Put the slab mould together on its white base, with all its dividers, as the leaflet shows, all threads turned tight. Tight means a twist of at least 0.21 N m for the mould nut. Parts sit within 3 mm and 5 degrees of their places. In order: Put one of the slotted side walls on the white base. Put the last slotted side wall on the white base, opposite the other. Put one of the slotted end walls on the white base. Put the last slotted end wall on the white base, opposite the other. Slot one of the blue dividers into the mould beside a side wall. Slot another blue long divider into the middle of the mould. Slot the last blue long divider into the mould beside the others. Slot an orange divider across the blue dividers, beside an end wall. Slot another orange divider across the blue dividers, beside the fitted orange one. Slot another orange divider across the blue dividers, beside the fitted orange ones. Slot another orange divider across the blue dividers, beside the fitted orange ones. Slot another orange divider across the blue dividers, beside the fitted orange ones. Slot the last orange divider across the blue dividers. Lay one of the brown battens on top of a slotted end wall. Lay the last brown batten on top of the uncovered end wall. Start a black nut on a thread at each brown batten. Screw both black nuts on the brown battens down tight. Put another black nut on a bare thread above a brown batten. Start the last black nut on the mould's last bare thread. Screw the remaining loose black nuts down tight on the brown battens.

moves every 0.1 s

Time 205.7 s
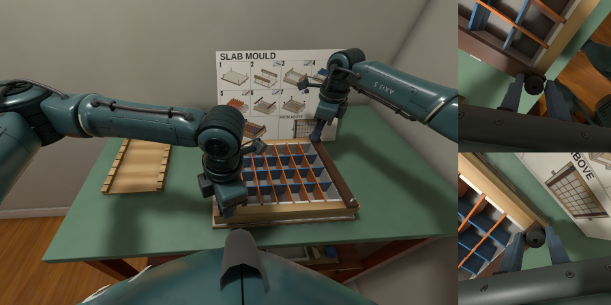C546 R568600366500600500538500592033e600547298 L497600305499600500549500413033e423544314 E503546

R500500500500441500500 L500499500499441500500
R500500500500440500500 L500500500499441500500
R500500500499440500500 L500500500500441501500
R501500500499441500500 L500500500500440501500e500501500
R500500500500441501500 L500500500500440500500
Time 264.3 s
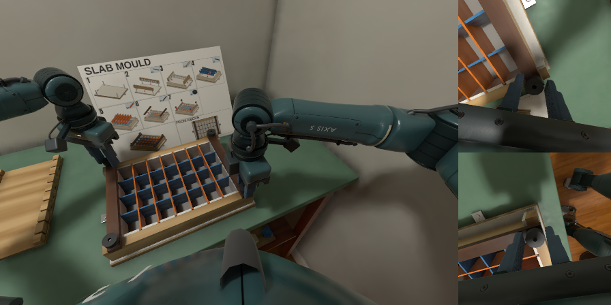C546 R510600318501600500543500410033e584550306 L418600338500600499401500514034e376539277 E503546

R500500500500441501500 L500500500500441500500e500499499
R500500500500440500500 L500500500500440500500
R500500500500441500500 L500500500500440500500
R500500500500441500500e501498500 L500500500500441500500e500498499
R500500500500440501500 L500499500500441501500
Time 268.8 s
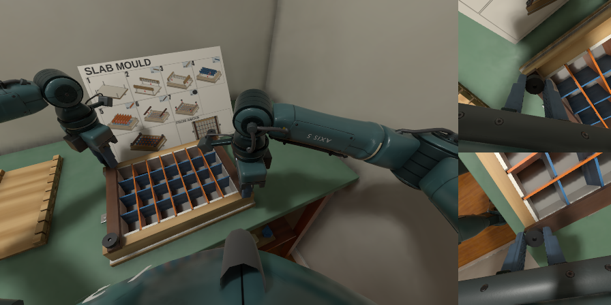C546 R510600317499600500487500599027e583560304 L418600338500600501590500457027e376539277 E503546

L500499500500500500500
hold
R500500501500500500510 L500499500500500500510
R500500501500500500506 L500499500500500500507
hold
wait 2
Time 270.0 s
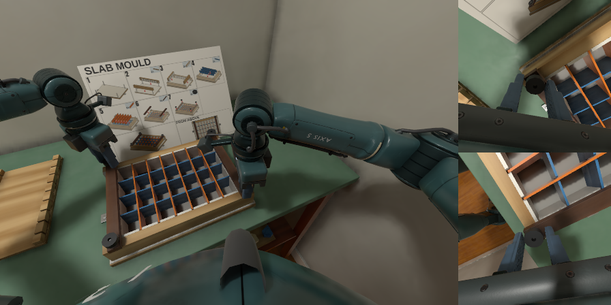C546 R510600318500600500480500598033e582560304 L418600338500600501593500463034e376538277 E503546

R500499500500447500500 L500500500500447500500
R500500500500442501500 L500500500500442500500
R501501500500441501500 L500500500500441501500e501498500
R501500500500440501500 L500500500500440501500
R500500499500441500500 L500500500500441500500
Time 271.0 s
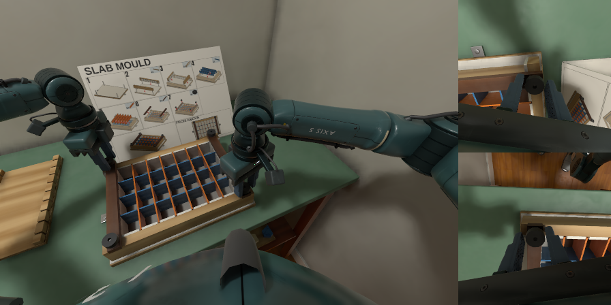C546 R510600317500600499430500429033e583553305 L418600338500600500479500598034e376539277 E503546

R500500500500441501500e501497500 L500500499500441500500e500498500
R500500500500441501500 L501500500500441500500
R500500500500441501500 L500500500500441500500
R500500500500440501500 L500500500499440500500
R500500500500441500500e501497501 L500500500500441501500e500498501
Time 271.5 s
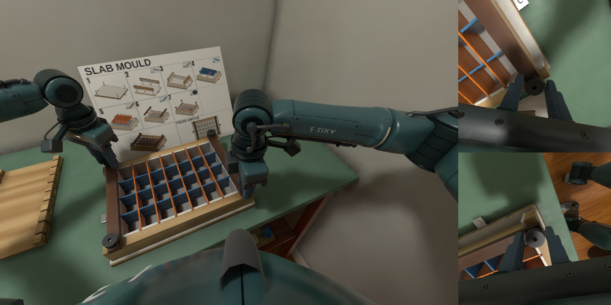C546 R510601317500600500533500405033e584551305 L418600338501600499403501524034e376539277 E503546

R500500500500441500500 L501500500500441501500
R500499500500441501500 L500499500500441500500
R500499500500441501500 L500500500500440500500
R501500500500441500500 L500500500500441500500e500497499
R500500500500440500500 L500500500500441500500
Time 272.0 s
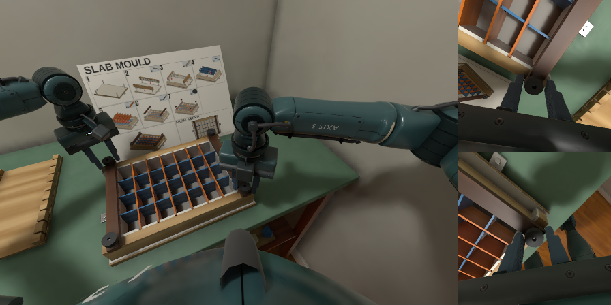C546 R510600317500600500599500487033e584548306 L418600338501600499435500424034e376538277 E503546

R500500500500440501500 L500500500500440501500
R500501500500441501500 L500501500500440501500
R500500501500441500500 L500500501500441500500
R500500500500441500500 L500500500500441500500e500499499
R500500500500453500487 L500500500500453500486
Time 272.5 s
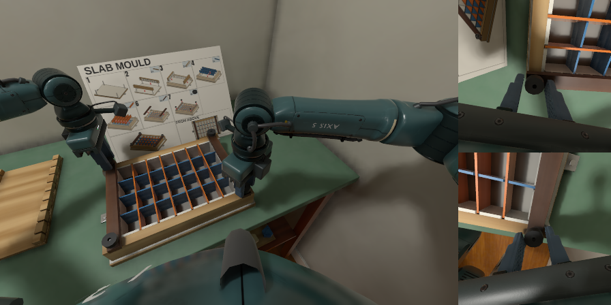C546 R510600318500600500557500582033e584546306 L418600338501600500538500408034e376538276 E503546

R500500500500477500500 L500499500500477500500
R500500500500494500500
hold
R500500501500514500500 L500500499500513500500
R500500501500537500493 L500500499500537500500
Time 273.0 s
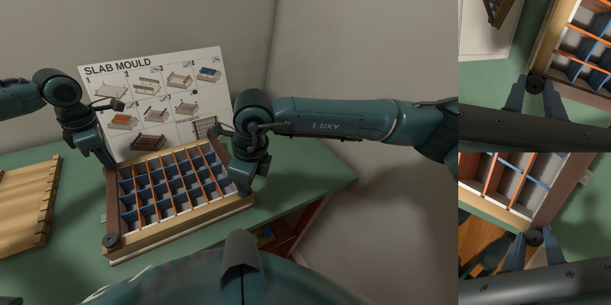C546 R510600317500600500545500589026e584546306 L418600338501600500550500413027e375538276 E503546

R500500501501553499500 L500500499500553500504
R501500501500560499500e500501500 L500500499500560500500e500498500
R501500501500561500500 L500500499500560500500
R501500501501561499500 L500500499500560499500
R501500501500560499500 L500500499500560499500
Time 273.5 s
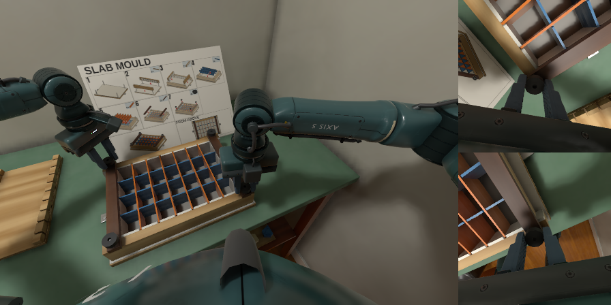C546 R510600317500600500600500505026e584547306 L418600338501600500450500413027e376538277 E503546

R501500501500560499500e499502500 L500500499500560499500e500498500
R501500501500560499500 L500500499500560500500
R501500501500561499500 L500500499500561500500
R501500501500561499500 L500500499500561499500
R501500501500561499504 L500500499499560499500e501499500
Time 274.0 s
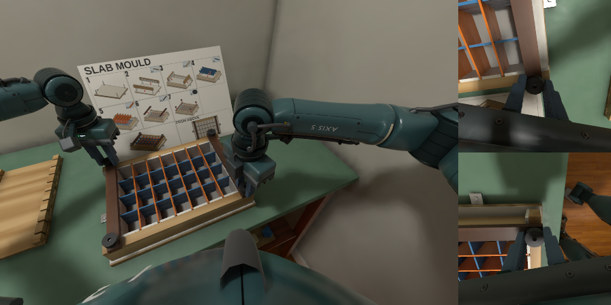C546 R510600317499600499550500413026e584549306 L418600338500600500400500506027e376539277 E503546

R501500501500561499500 L500500499499560500500
R501500501500561499500 L500500499500561500500
R501500501500561498500 L500500499500561499500
R501500501500560499500e499502500 L500500499499560500500e500498500
R501500501500561499500e500508499 L499500499499560500500
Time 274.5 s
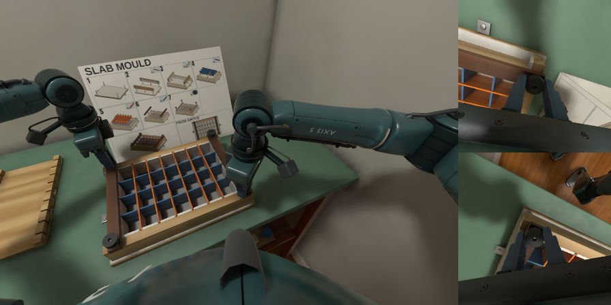C546 R510601317500600500445500416026e584552305 L418600338500600500461500592027e376539277 E503546

R501500501500561499500 L499500499499560500500
R501500501500561499500 L499500499499560500500
R501500501500561499500e501503499 L499500499499561500500e500498500
R501500501500560499500 L500500499500560500500
R501500501500561499500 L500500499500560500500
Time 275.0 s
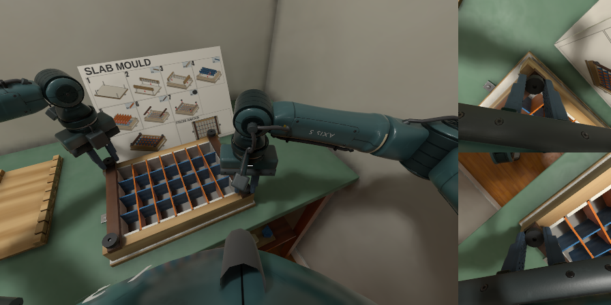C546 R510601317499600499401499513026e584555305 L418600338499600500566500576027e376539277 E503546

R501500501500560499500 L500500499499559500500
R501499501500560499500e499504500 L500500499499560500500e500498500
R501499501500560499500e497509499 L500500500499560499500
R501499501500561499500 L500500500499560499500
R501499501500548499500 L500500499500547499500
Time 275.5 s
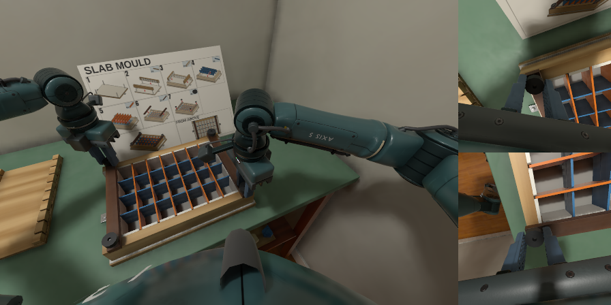C546 R510600317499600500467499594026e583559304 L418600338500600500597500476027e376538277 E503546

R501499501500524499500 L500500499500523500500
L500500499500506500500
hold
hold
R501499501500501499510 L500500500500499500510
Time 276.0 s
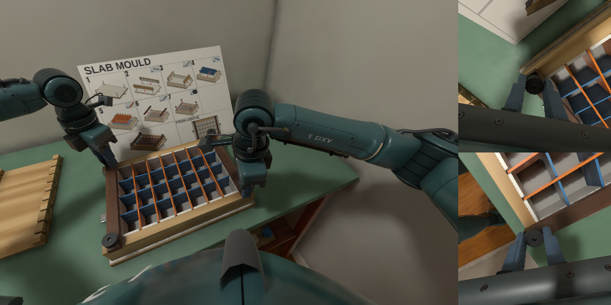C546 R510600317499600500486500599026e583560304 L418600338500600501590500456027e376538277 E503546

R501499501500501499507 L500500500500499500507
hold
L500500500
R499500500500487500500 L500500500500487500500
R499500499500464500500 L500500500500465500500
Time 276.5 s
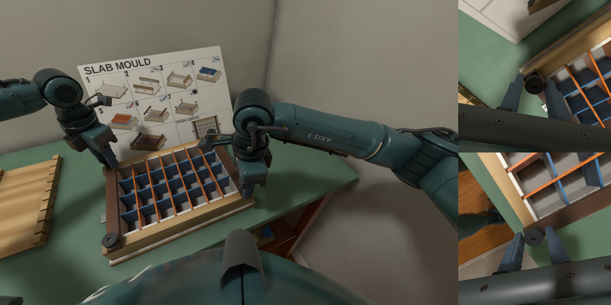C546 R510600318500600500480500598033e583560304 L418600338500600501593500463034e376538277 E503546

R500500499499449501500 L500500500500449500500
R500500500499443501500 L499500500500443501500e501499501
R500501500500443500500 L499500500500442501500
R500500500501443500500 L500500500500443500500
R500500500500442501500 L500500499500442500500e501498500
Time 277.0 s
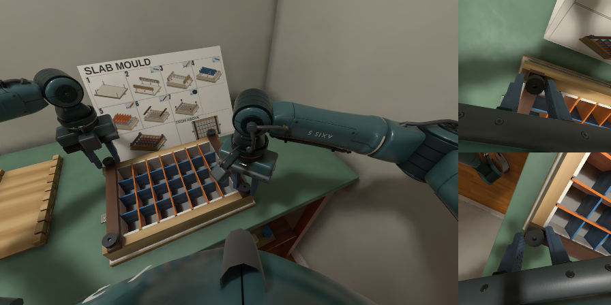C546 R510600317500600500406500534033e583556305 L418600338500600500580500560034e376539277 E503546

R501500500500443501500 L500499500500442501500
R501500500500443501500 L501499500500442501500
R500500500500443500500 L500501500500443500500
R500500500500442500500 L500501500500443500500e501499500
R500500500500443501500 L500500500500443500500
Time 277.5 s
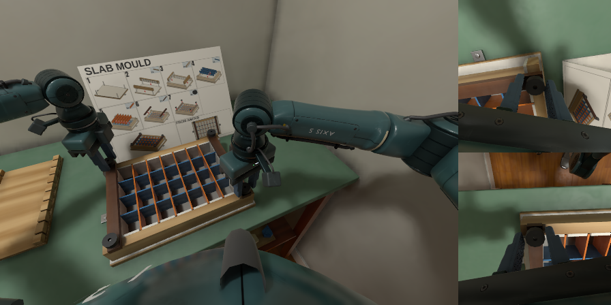C546 R510601317500600499425500434033e584553305 L418601338500600499486501599034e376539277 E503546

R500500500500443501500 L501499500500443501500
R500500500500443500500 L500500500500443501500
R500500500500443500500e500497501 L500500500500443500500e500498500
R500500500500442501500 L500500500500442500500
R500500500500442501500 L500499500500442500500
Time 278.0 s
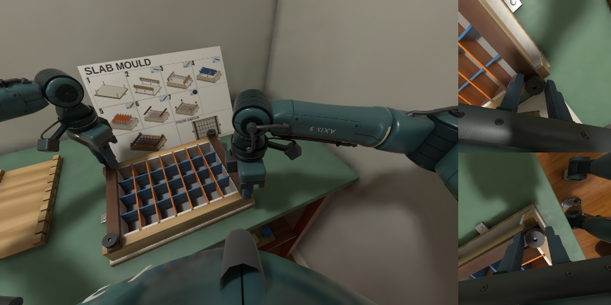C546 R510601317500600500522500402033e584550306 L418600338500600499406500534034e376538277 E503546

R500499500500443501500 L500500500500443500500
R500500500500442500500 L500501500500443500500e501498499
R500500500500443500500 L500500500500443501500
R500500500500443501500 L500500500500443501500
R500500500500442501500 L500500500500442500500
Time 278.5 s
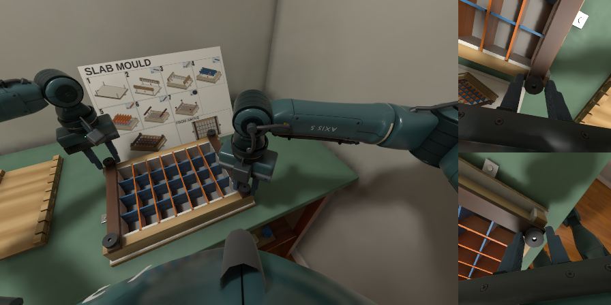C546 R510601317500600500596500472033e584548306 L418600338500600500424500435034e376539277 E503546

R500500500500455500486 L500500500500455500486
R500500500500479500500 L500500500500478500500
R500500500500494500500
hold
R501500500500513500500 L500500499500512500500
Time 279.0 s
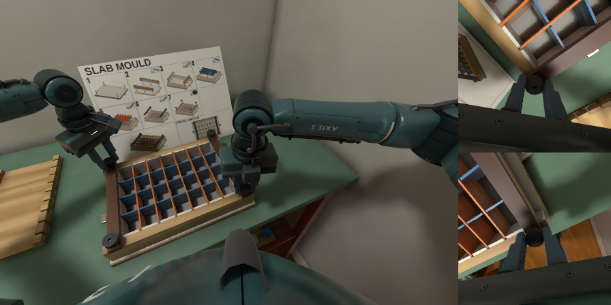C546 R510601317500600500599500514026e584547306 L418600338501600500457500410027e376539277 E503546

R501500500500536499500e501501500 L500500499500534500500e500497500
R501500500500552499504 L500500499500549500504
R501500500500556499500 L500500499500553500500
R501500500500556499500 L500500499500554499500
R501500500500556499500 L500500499500555499500e501498499
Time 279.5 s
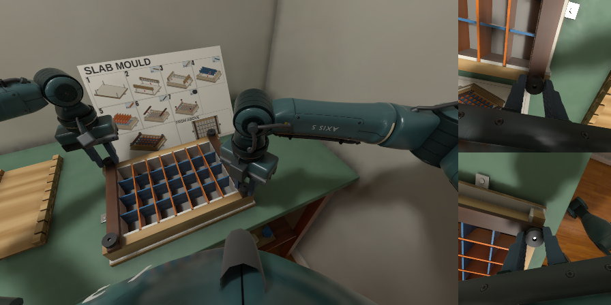C546 R510600317500600500574501433026e584549306 L418600338500600500405500470027e376539277 E503546

R501500500499556499500 L500500499500554499500
R501500500499556499500 L500500499499554500500
R501500500499557499500 L500500499499554500500
R501500501500557499500 L500500499499554499500
R500500501500556499500e500502500 L500500499499554499500e500498500
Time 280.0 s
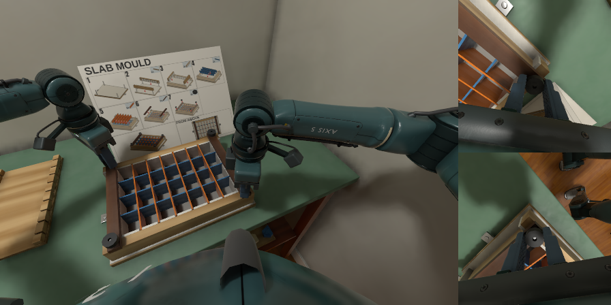C546 R510600317499600500478500402026e584551305 L418600338500600499423500564027e376539277 E503546

R500500501499556499500 L500500499500554499500
R500500501499557499500 L500500499500554500500
R500500501500557499500 L500500499499554500500
R500500501500557499500 L500500499499555500500
R500500501500557499500e499502500 L500500499499555500500e500497500
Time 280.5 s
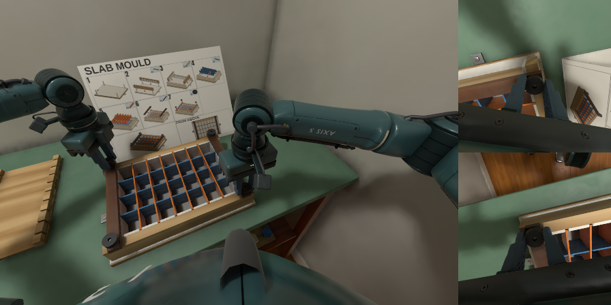C546 R510600317500600499405499469026e584553305 L418600338500600500512500599027e376539277 E503546

R501500501501544500500e500509498 L500500499500542500500
R501500500501523500500 L500500499500522500500
R501500500500507500500
L500500499
hold
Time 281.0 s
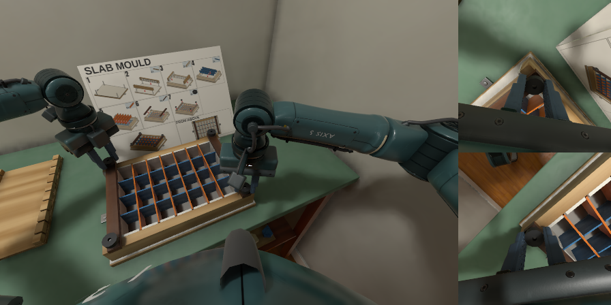C546 R510600317499600500400499509027e584556305 L418600338499600501549500587027e376538277 E503546

R501500500500512500490 L500500499499512500490
R501500500500533499500 L500500499499533500500
R500500500500536499500 L500500499500536500500
R500500500500520500500 L500500499500520500500
R500500500500507500500
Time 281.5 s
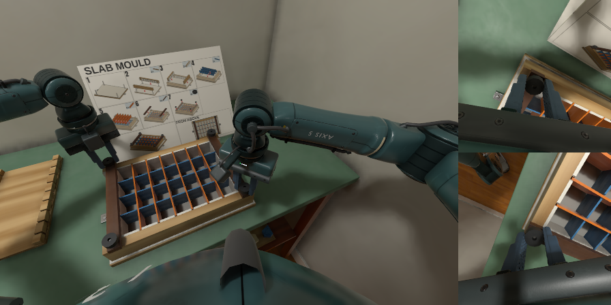C546 R510600317499600500411500546026e583557304 L418600338500600501577500563027e376538277 E503546

L500500499499503500500
hold
hold
hold
R500500500500501500514 L500500499500501500514
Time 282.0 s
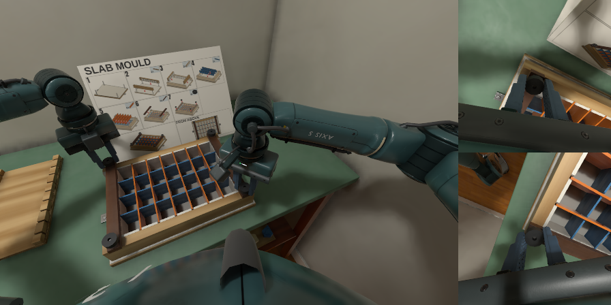C546 R510600317499600500412500547026e583557304 L418600338500600500578500562027e376539277 E503546

hold
hold
hold
R500490500 L500492500
R500471500e500476505 L500478500
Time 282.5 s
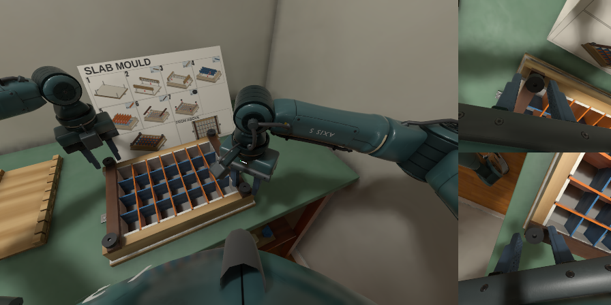C546 R510597317499600500412500547040e583556305 L418598338500600500579500561041e376538276 E503546

R501453501e500457507 L500464500
R504443504e503446504 L500454501e501485500
R508448507e507447498 L500455501
R513459511e509461495 L500463500
R512474510 L500476500499500500500
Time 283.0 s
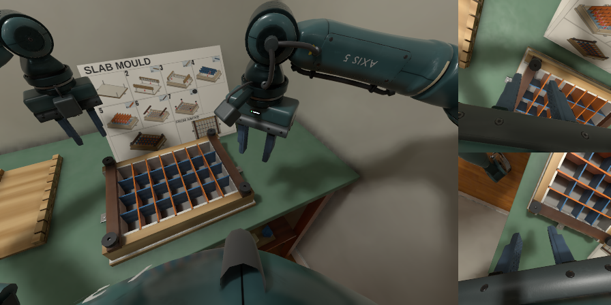C546 R514572321499600500412499547040e586532305 L418576338500600500579500561041e376532277 E503546

R506489505
L500499500
hold
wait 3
R499501500
hold
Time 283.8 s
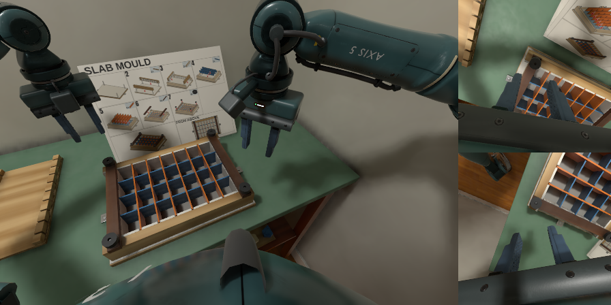C546 R515570322499600500412499547040e587531305 L418575338500600500579500561041e376531277 E503546

hold
hold
hold
hold
hold
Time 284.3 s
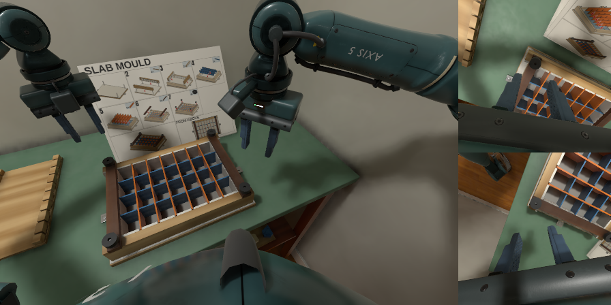C546 R514571322499600500412499547040e587531305 L418575338500600500579500561041e376531277 E503546

hold
hold
hold
hold
hold
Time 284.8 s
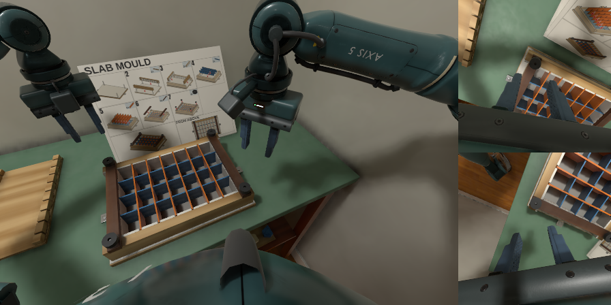C546 R514571322499600500412499547040e587531305 L418575338500600500579500561041e376531277 E503546

done
